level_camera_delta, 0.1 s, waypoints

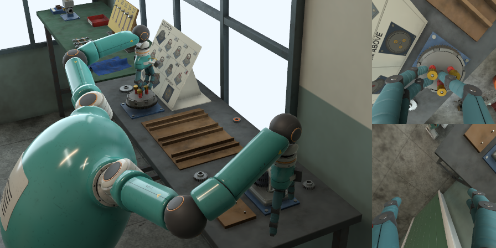R 203 844 1064, 0 100 1, 37 -1 93, 126, tips 0 -75 146, 12 74 147, -12 74 147. L -211 968 2089, -1 100 0, -56 0 -83, 14, tips 0 17 145, 12 -20 147, -12 -8 145. Base. Camera 1070, -2 49 87, 100 4 0

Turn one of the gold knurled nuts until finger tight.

R500501500 L502498500500500500512t500503500i500499500m500483502 B500500500
